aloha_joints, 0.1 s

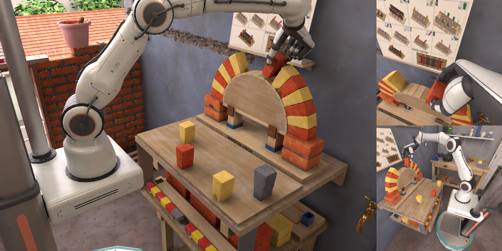R joints 24 32 62 20 75 -46, 772 -109 403, 0 47 -88, 100 0 -1, 50, tips 22 30 177, 34 101 178, 9 102 178, -15 61 79, -31 60 72. Torso joints 538. Base. Camera -155 -823 709, 52 72 -46, 81 -58 -1
[0.412, 0.551, 1.080, 0.341, 1.313, -0.801, 0.36, 0.022, 0.030, 0.177, 0.034, 0.101, 0.178, 0.009, 0.102, 0.178, -0.015, 0.061, 0.079, -0.031, 0.060, 0.072, 0.538, 0.000, 0.000, 0.000]

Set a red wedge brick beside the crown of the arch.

[0.413, 0.584, 1.051, 0.364, 1.297, -0.800, 0.26, 0.025, 0.062, 0.168, 0.032, 0.085, 0.174, 0.008, 0.086, 0.173, -0.015, 0.061, 0.079, -0.030, 0.059, 0.072, 0.538, 0.000, 0.000, 0.000]
